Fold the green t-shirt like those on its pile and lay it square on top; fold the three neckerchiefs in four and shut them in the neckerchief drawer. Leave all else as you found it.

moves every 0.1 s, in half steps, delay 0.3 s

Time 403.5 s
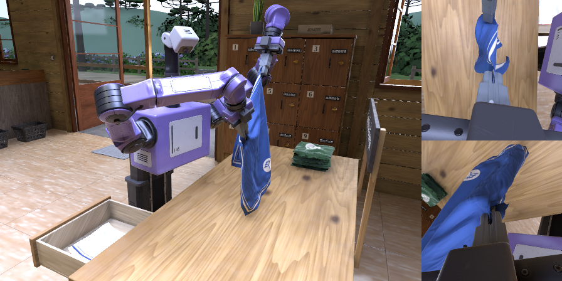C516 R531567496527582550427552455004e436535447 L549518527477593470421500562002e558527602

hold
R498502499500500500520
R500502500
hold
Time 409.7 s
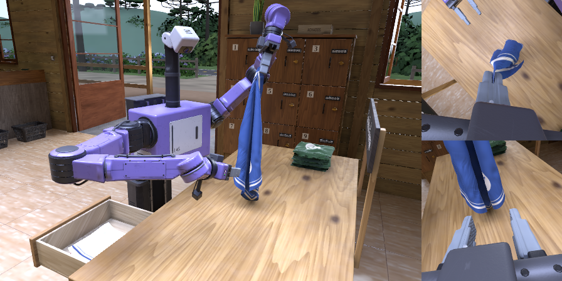C516 R520595480556534575580500440050e405576438 L549518527477593471495529596002e557525604

L500500500481582474500e500500500
L500500500479580475500e500500500
L500500500479580475500
L499500502479580475500e502500501
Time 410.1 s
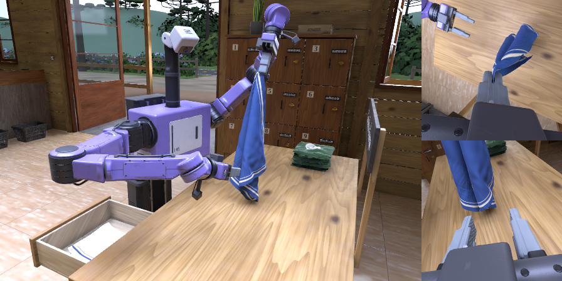C516 R520595480556534575580500440050e405576438 L549518527477593471541537583002e557525604

L499500502481580474500e499498502
L500500500481578474500e497496501
L500500500482572476500e497498501
L500498500483568479500
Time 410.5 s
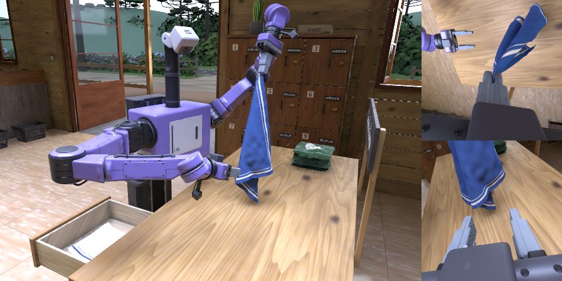C516 R520595480556534575580500440050e405576438 L549518527477593470577536552002e557526603

L500498500485560480500e501500498
R500500500 L500500500488552483500
L500500500491542487500
L499500502492532490500e502500501
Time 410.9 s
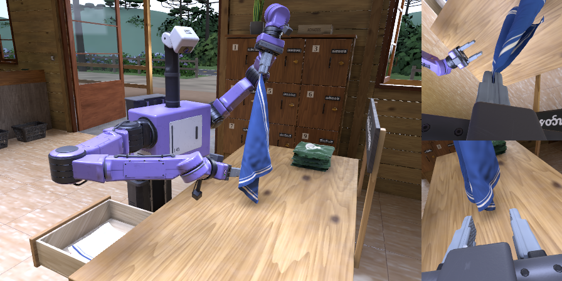C516 R520595480556534575580500440050e405576438 L549518527477593470596527509002e557525603

L500500500494524493500
L500500500496516494500
L500500500497510497500
hold
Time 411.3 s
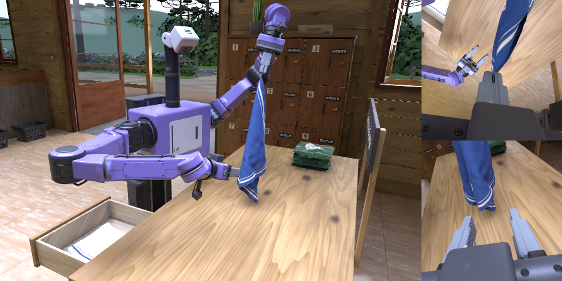C516 R520595480556534575580500440050e405576438 L549518527477593470597520488002e557525603

hold
hold
hold
hold
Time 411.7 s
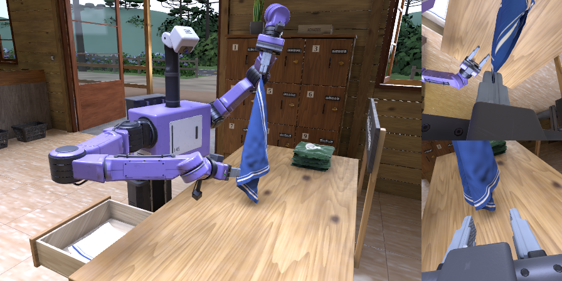C516 R520595480556534575580500440050e405576438 L549518527477593470597519484002e557526603

hold
hold
hold
hold
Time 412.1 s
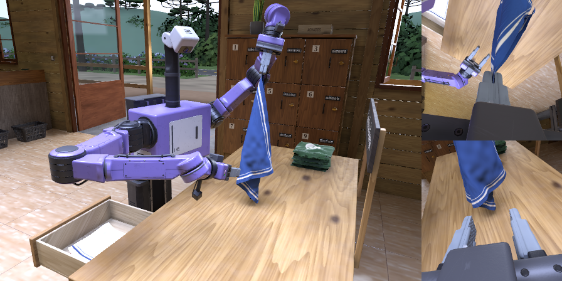C516 R520595480556534575580500440050e405576438 L549518527477593470597519484002e557526603

hold
hold
hold
hold
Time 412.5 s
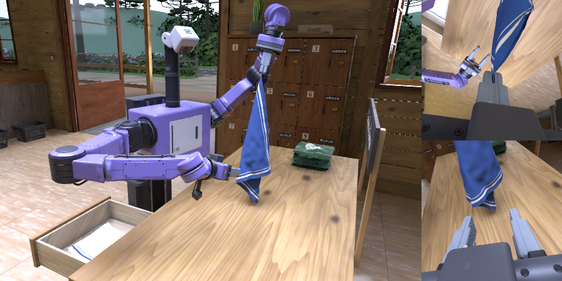C516 R520595480556534575580500440050e405576438 L549518527477593470597519484002e557526603

hold
hold
hold
hold
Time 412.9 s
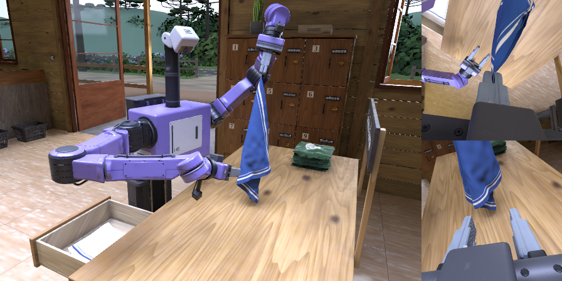C516 R520595480556534575580500440050e405576438 L549518527477593470597519484002e557526603

hold
hold
hold
hold
